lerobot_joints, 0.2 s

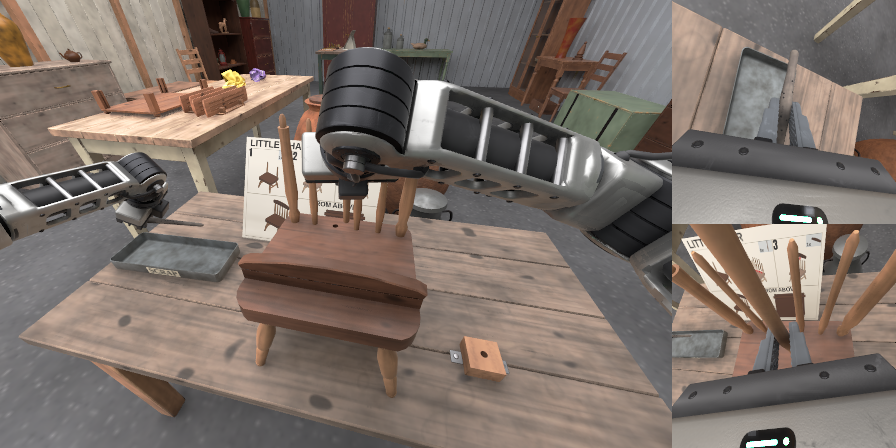R joints 88 13 -71 112 -137 104 79, 474 21 931, 76 8 -64, 11 -99 0, 15. L joints 80 54 -89 67 -133 74 -66, 578 526 739, 29 57 -77, 95 -7 31, 14. Torso joints 226. Base. Head 5 38. Camera 126 7 1112, 79 7 -61, 9 -100 0
{"right_j1.pos": 88.2, "right_j2.pos": 12.6, "right_j3.pos": -71.2, "right_j4.pos": 112.3, "right_j5.pos": -136.5, "right_j6.pos": 104.4, "right_j7.pos": 78.7, "right_grip.pos": 14, "left_j1.pos": 79.8, "left_j2.pos": 54.3, "left_j3.pos": -89.2, "left_j4.pos": 67.1, "left_j5.pos": -132.8, "left_j6.pos": 74.2, "left_j7.pos": -66.2, "left_grip.pos": 13, "t1.pos": 226.1, "forward.pos": 0.0, "left.pos": 0.0, "turn_left.pos": 0.0, "pan.pos": 5.1, "tilt.pos": 38.0}

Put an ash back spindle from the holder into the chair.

{"right_j1.pos": 91.7, "right_j2.pos": 7.1, "right_j3.pos": -80.1, "right_j4.pos": 104.3, "right_j5.pos": -136.7, "right_j6.pos": 103.6, "right_j7.pos": 89.0, "right_grip.pos": 0, "left_j1.pos": 80.9, "left_j2.pos": 54.4, "left_j3.pos": -90.5, "left_j4.pos": 67.3, "left_j5.pos": -132.1, "left_j6.pos": 74.1, "left_j7.pos": -66.0, "left_grip.pos": 0, "t1.pos": 223.3, "forward.pos": 0.1, "left.pos": 0.0, "turn_left.pos": 0.0, "pan.pos": 5.2, "tilt.pos": 37.9}
